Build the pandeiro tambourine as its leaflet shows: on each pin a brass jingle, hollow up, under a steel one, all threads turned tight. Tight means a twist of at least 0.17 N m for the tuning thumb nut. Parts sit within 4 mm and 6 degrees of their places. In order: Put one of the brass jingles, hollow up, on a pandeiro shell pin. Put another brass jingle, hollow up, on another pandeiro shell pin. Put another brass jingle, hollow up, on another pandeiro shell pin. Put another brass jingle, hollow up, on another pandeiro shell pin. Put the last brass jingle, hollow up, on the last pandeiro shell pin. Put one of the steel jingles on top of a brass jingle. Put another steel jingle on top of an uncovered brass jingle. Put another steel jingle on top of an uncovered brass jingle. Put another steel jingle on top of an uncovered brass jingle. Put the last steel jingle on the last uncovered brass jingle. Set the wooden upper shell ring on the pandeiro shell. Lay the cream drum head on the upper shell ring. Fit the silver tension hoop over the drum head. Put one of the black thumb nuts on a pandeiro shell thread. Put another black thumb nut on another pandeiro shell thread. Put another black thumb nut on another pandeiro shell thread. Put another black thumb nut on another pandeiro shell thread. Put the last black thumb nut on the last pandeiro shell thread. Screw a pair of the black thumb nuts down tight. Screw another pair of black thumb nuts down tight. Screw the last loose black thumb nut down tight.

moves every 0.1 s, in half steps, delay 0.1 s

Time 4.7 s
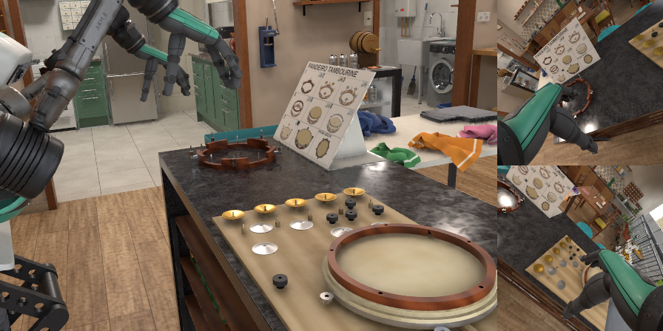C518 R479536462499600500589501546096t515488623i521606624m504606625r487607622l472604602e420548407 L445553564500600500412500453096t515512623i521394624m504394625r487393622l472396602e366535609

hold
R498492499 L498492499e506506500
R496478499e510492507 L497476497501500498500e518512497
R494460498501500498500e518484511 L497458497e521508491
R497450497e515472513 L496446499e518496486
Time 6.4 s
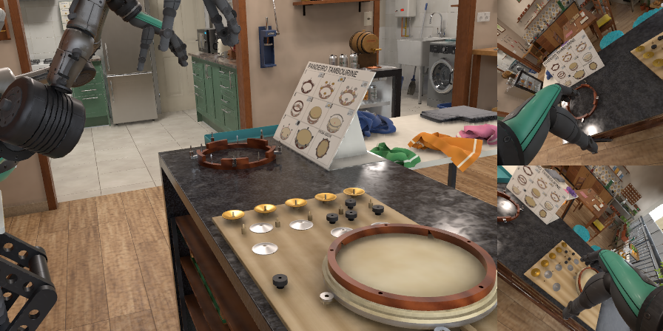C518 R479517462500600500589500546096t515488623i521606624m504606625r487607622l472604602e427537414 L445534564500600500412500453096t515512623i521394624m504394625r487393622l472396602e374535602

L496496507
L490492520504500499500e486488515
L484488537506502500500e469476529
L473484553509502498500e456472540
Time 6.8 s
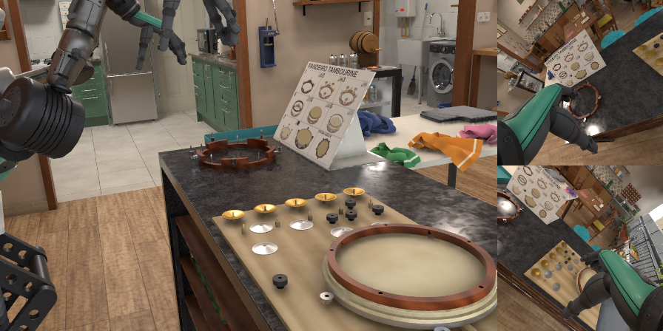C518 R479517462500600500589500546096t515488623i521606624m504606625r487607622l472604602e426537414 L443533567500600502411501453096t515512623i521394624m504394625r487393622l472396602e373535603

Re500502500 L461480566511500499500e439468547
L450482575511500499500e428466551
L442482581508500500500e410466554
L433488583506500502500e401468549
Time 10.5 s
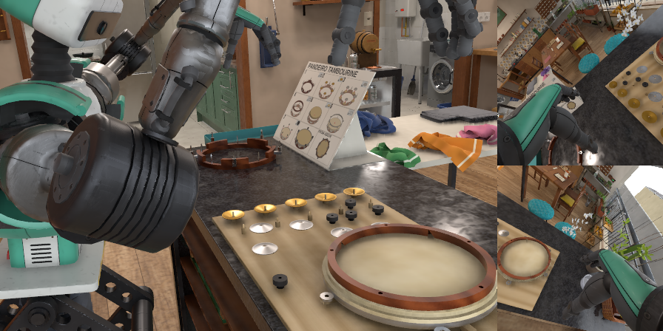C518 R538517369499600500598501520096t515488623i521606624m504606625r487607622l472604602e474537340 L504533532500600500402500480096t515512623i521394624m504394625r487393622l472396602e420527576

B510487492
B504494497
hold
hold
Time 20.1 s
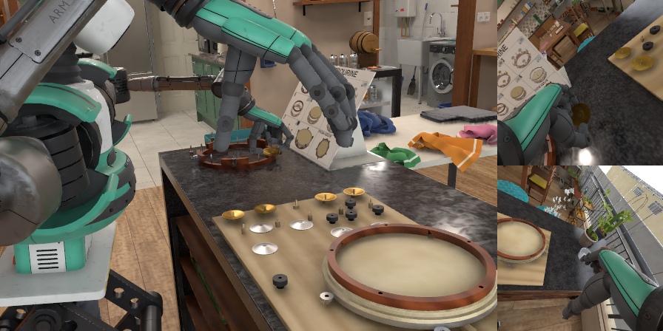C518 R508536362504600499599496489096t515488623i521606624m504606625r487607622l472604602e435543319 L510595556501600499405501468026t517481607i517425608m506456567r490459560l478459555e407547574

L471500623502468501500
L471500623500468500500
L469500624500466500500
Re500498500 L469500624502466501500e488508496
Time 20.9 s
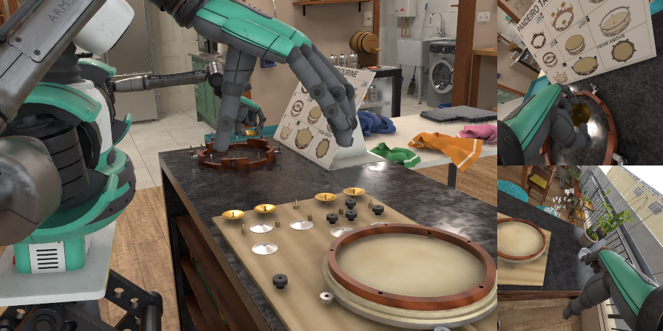C518 R508536362504600499599496489096t515488623i521606624m504606625r487607622l472604602e435543319 L496595609500600499431499428026t517481607i517425608m506456567r490459560l478459555e396549572

L471498623503468499500
L470498625502468501500
L472500621502468501500
L475504616503470499500
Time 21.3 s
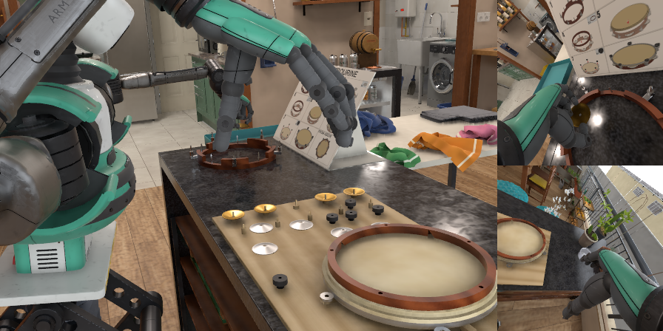C518 R508536362504600499599495489096t515488623i521606624m504606625r487607622l472604602e435543319 L489595636500600499450499413026t517481607i517425608m506456567r490459560l478459555e402548573

L480506598503474499500
L486506569503482499500
L493504539503490499500
L499500515
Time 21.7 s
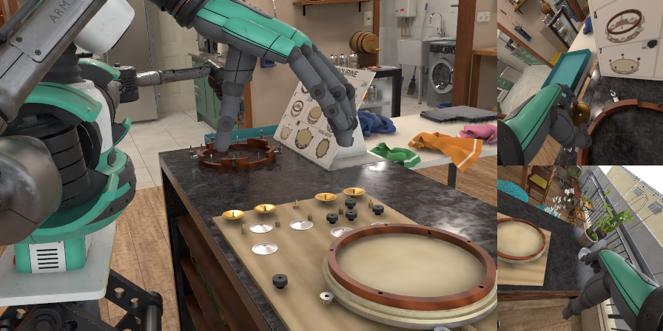C518 R508536362504600499599496489096t515488623i521606624m504606625r487607622l472604602e435543319 L485597654500600499465499406026t517481607i517425608m506456567r490459560l478459555e413547574

L501498503502498501500
hold
hold
hold
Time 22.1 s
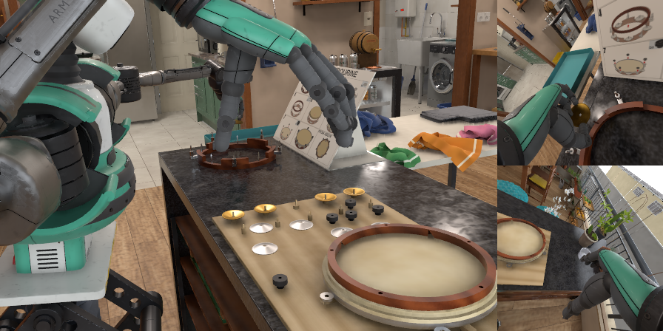C518 R508536362504600499599496489096t515488623i521606624m504606625r487607622l472604602e435543319 L485596655500600500467500406026t517481607i517425608m506456567r490459560l478459555e414547574

hold
L503500499
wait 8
L498498499
hold
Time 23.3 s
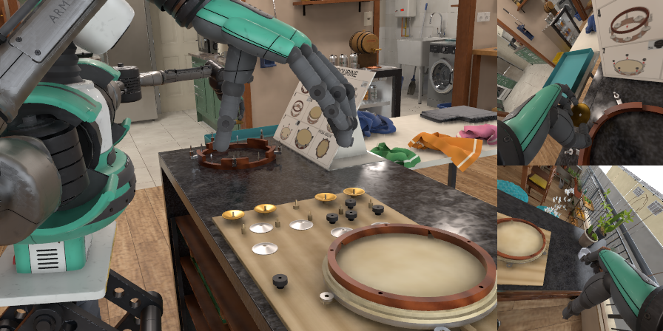C518 R508536362504600499599496489096t515488623i521606624m504606625r487607622l472604602e435543319 L485597655500600500467500406026t517481607i517425608m506456567r490459560l478459555e415547574

hold
hold
L499506497499500493500
L497516492498500487500
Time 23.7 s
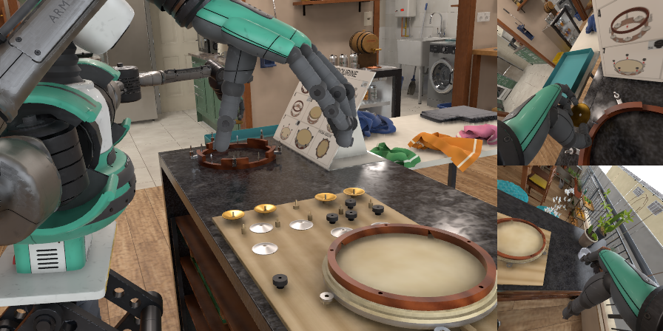C518 R508536362504600499599496489096t515488623i521606624m504606625r487607622l472604602e435543319 L485597655500600500466500406026t517481607i517425608m506456567r490459560l478459555e414547574

L495524488499500481500
L497528485498500478500
L496528486498500483500
L497528492497500489500
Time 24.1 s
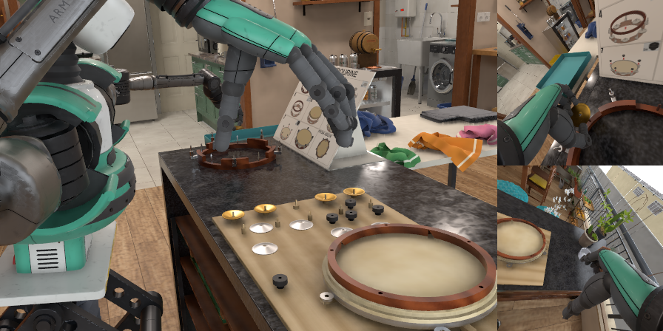C518 R508536362504600499599496489096t515488623i521606624m504606625r487607622l472604602e435543319 L485602653514599499467504406026t517481607i517425608m506456567r490459560l478459555e407548574

L499522497
L501518498
L500520500
L500526500
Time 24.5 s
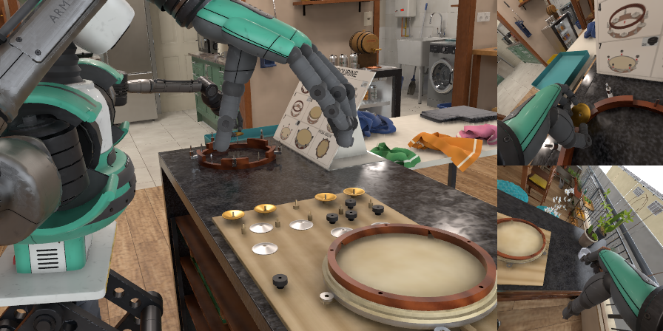C518 R508536362504600499599496489096t515488623i521606624m504606625r487607622l472604602e435543319 L485607652517599498467504406026t517481606i517425608m506456567r490459560l478459555e405548574

L498528499
L498526499
hold
L500504500
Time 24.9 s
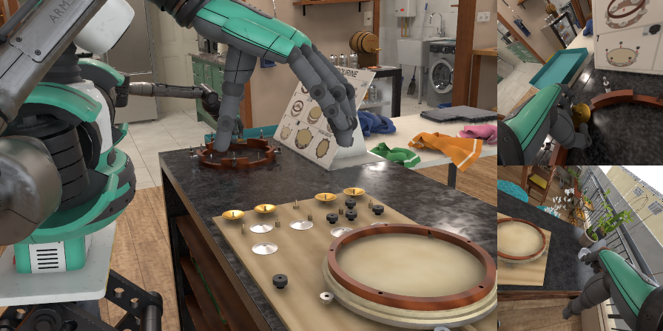C518 R508536362504600499599496489096t515488623i521606624m504606625r487607622l472604602e435543319 L485612652517599498467504406026t517481606i517425608m506456567r490459560l478459555e406549574

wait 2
Lt500498500i500502499
Lt500501500i500501500
Lt499501500i500499500
Lt500502500i500498500
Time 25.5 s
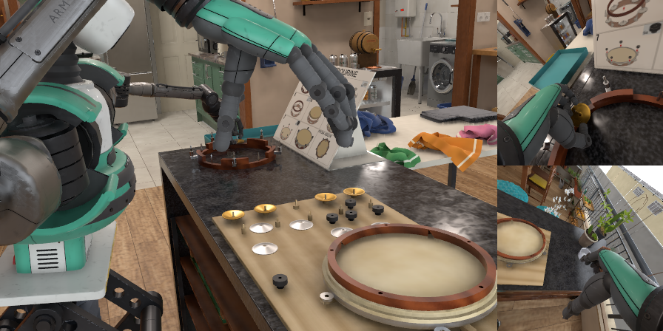C518 R508536362504600499599496489096t515488623i521606624m504606625r487607622l472604602e435543319 L485612652517599498467504406026t517481607i516425608m506456567r490459560l478459555e407549574

Lt500502501i500497500
Lt500502501i500497501m500500502r500500501l500501501
Li499498501m500500504r500500502l500500502
Lt499501500m500500505r500499503l500500502
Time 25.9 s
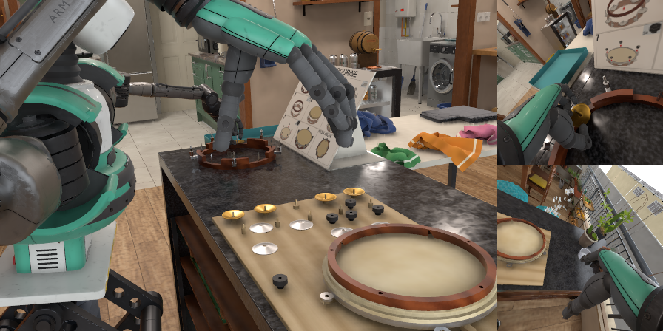C518 R508536362504600499599496489096t515488623i521606624m504606625r487607622l472604602e435543319 L485612652517599498467504406029t516484607i516422608m506456567r490459560l478460555e407549574

Lm500500504r500500503l500500502
Lm500500503
L500488500m500500502r500500502l500500502
L502468496500502500500r500500502
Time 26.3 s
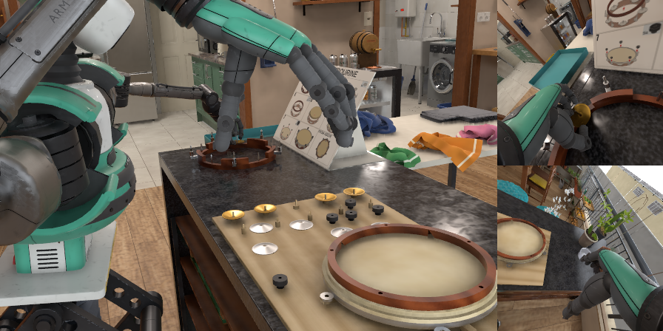C518 R508536362504600499599496489096t515488623i521606624m504606625r487607622l472604602e435543319 L485612652517599498467504406031t516484607i516421609m506456573r490459564l478460557e407549574

L504448488502506501500l501500501
L508434477502512501500r500501501l501501501
L516434457502518501500
L527450431501522503500
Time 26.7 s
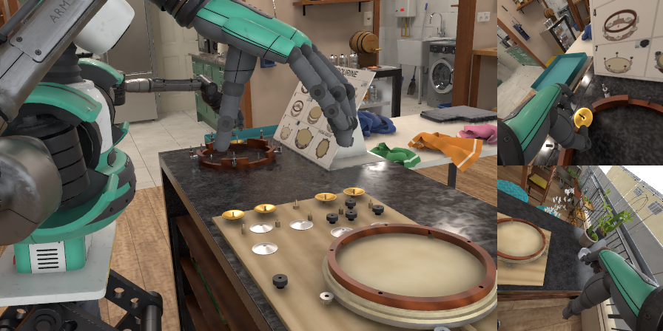C518 R508536362504600499599496489096t515488623i521606624m504606625r487607622l472604602e435543319 L486603649516599498463504407031t516484607i516421609m506456574r490459566l479460559e403548573

L538470407503524504500
L544488392503524504500
L546498382500524504500
L548500378501526503500e493504501
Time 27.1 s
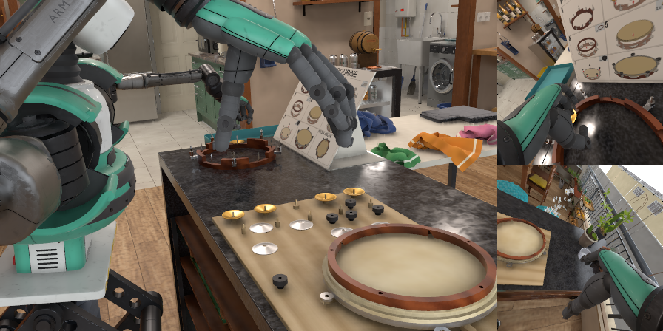C518 R508536362504600499599496489096t515488623i521606624m504606625r487607622l472604602e435543319 L493595631514599498448505415031t516484607i516421609m506456574r490460566l479461559e398547572

L547500378501526503500e501504503
L547500378500526504500e510502503
L548500378500526504500e520498504
L547504380501526503500e528500506
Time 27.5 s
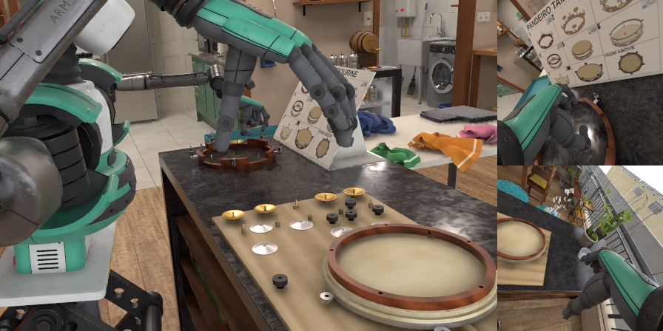C518 R508535362504600499599496489096t515488623i521606624m504606625r487607622l472604602e436543319 L503595605511599497432505426031t516484607i516421609m506456574r490460566l479461559e398548572

L547502380503526504500
L547500380503524504500
L547498380501524503500
L546500379501526503500
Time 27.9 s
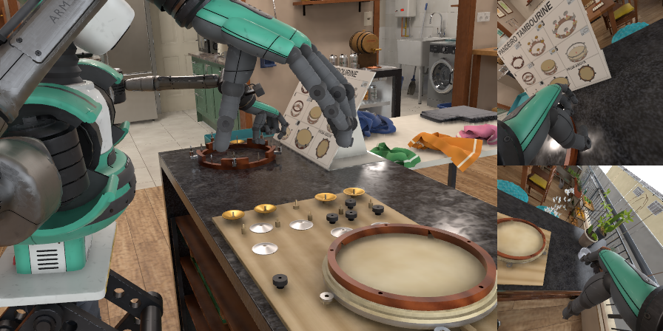C518 R508536362504600499599496489096t515488623i521606624m504606625r487607622l472604602e436543319 L514595579508600498420505440031t516484607i516421609m506456574r490460566l479461559e405548574

L547500380503526504500
L547500380503524504500e578494498
L547500380501524503500e581488493
L547498380501526503500e583488488
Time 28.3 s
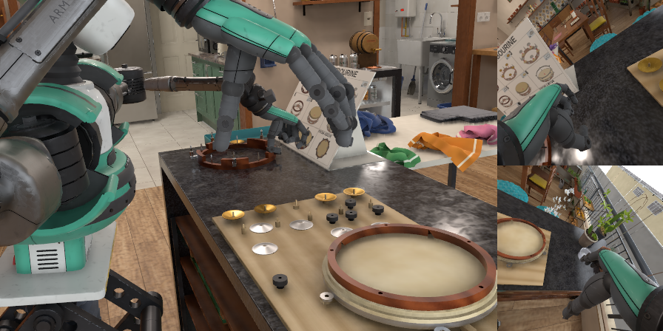C518 R508535362504600499599495489096t515488623i521606624m504606625r487607622l472604602e435543319 L524596553504600498410503456031t516484607i516421609m506456574r490460566l479461559e420547574

L545502381503526504500
L544504387503524504500
L540510399501522503500
L534520414502520501500
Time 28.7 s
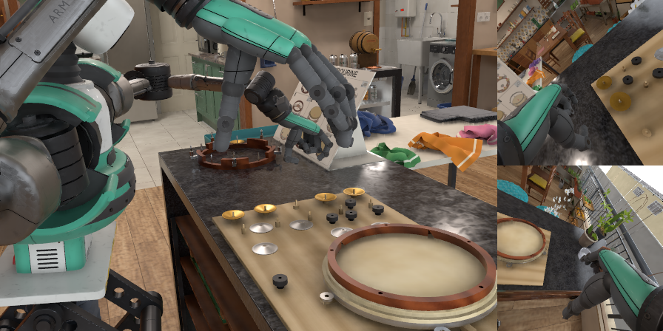C518 R508536362504600499599496489096t515488623i521606624m504606625r487607622l472604602e435543319 L534596528501600499403501474031t516484607i516421609m506456574r490460566l479461559e439546570

L524526433500516500500e552502473
L519524451500512500500
L511518470
L505510487500502500500
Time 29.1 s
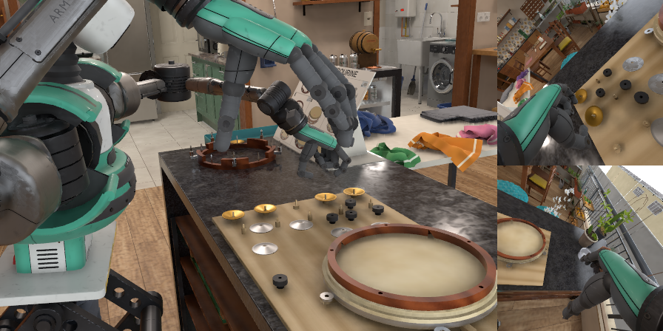C518 R508536362504600499599496489096t515488623i521606624m504606625r487607622l472604602e435542319 L540601512500600500401500486031t516484607i516421609m506456574r490460566l479461559e451546564

hold
hold
hold
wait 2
L496512503
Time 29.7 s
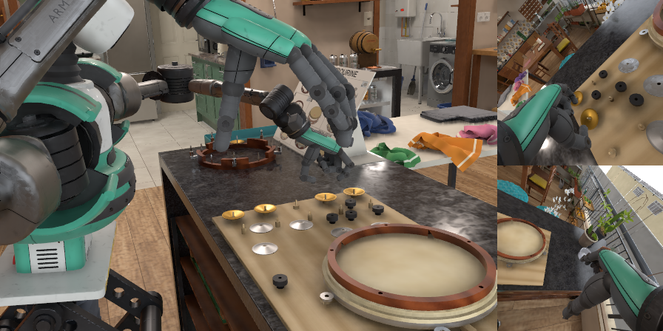C518 R508536362504600499599496489096t515488623i521606624m504606625r487607622l472604602e435542319 L541602511500600500401500487031t516484607i516421609m506456574r490460566l479461559e452547563

L495526504
L496534503
L498534504
L499530502
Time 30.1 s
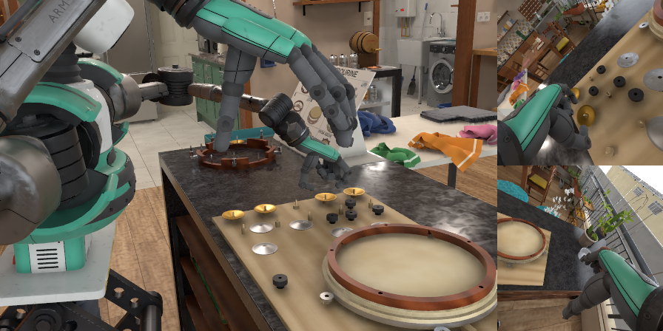C518 R508536362504600499599496489096t515488623i521606624m504606625r487607622l472604602e435542319 L540608511500600500401500487031t516484607i516421609m506456574r490460566l479461559e452549564

L498524499
L498512499
L500504500
hold
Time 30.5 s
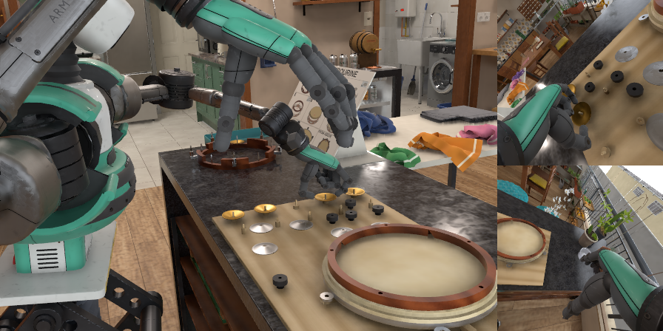C518 R508536362504600499599496489096t515488623i521606624m504606625r487607622l472604602e435542319 L540612512500600500401500487031t516484607i516421609m506456574r490460566l479461559e452551564

L500500500
Lt501498499i501502499
Lt501496499i501504499
Li501504499
Lt500495500i500505500
Lt500499500i500502500
Lt500497499i500504498m500500499r500500498l500500499
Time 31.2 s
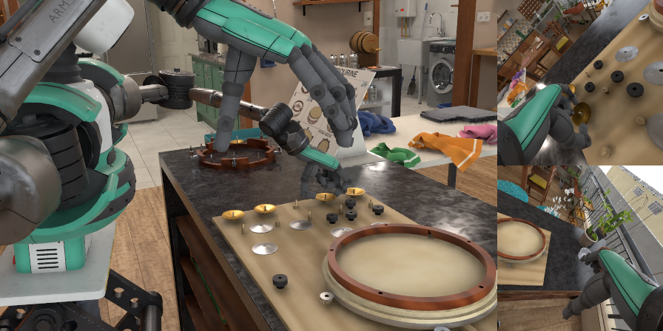C518 R508536362504600499599496489096t515488623i521606624m504606625r487607622l472604602e435542319 L540612512500600500401500487026t516482607i516424608m506456574r490460566l479461559e452551564

Lm500500497r500500497l500500497
Lt501495499i501505498
Lm500500497r500500497l500500497
Lm500500497r500500497
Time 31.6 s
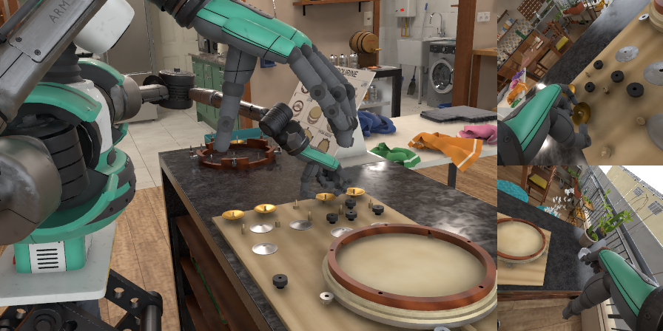C518 R508536362504600499599496489096t515488623i521606624m504606625r487607622l472604602e435542319 L540612512500600500401500487026t516481607i516424608m506456571r490460563l479461557e452551564

Lt500495499i501506499m500500497l501499498
Lt500494499m500500497r500499497l501499498
Li501507498m500500497l500499498
L500498500
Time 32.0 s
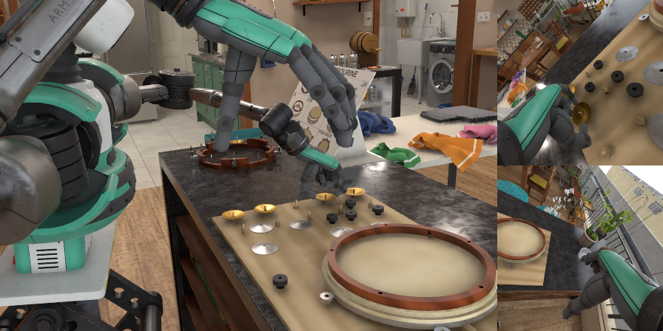C518 R508536362504600499599496489096t515488623i521606624m504606625r487607622l472604602e435542319 L540612512500600500401500487026t516481607i516424608m506456568r491460560l479460554e452551564

L500492500m500500497r499499498l500499498
L500484500
L500480500
L497476501m500499499r500499499
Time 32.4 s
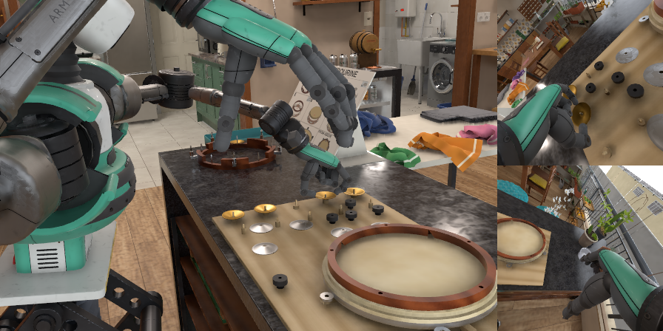C518 R508536362504600499599496489096t515488623i521606624m504606625r487607622l472604602e435542319 L540610512500600500401500487026t516482607i516425608m506456564r490459558l479459552e451550564

L496466503
L496456507500496500500
L487450520500488500500e484476509
L477452535500480500500
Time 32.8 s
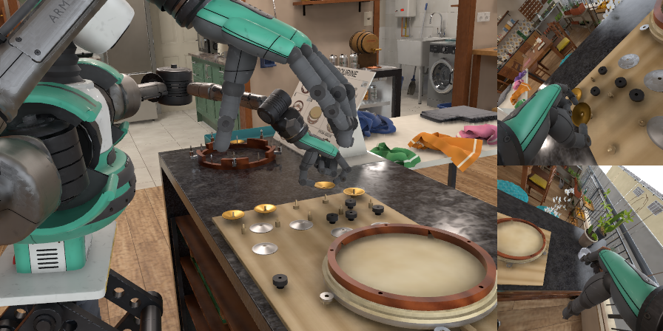C518 R508536362504600499599496489096t515488623i521606624m504606625r487607622l472604602e435542319 L540603512500600500401500486027t516482607i516425608m506455563r490458557l479459552e450548564

L465464549500472500500
L456480563499468502500
L446492576499464502500
L442498585500462500500
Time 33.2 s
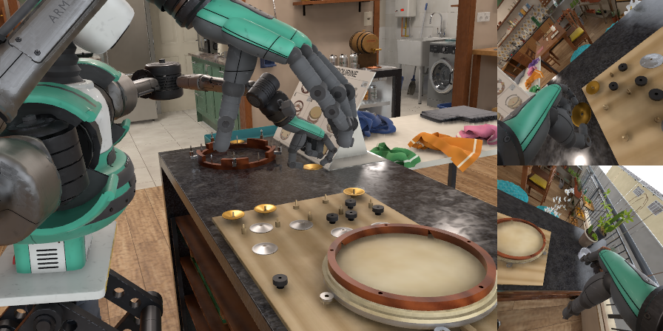C518 R508536362504600499599496489096t515488623i521606624m504606625r487607622l472604602e435542319 L533596522500600500406500467027t516482607i516425608m506455563r490458557l479459552e442545568

L440500588502462501500
L437500589501462503500
L437500589499462502500
L438500592500462500500
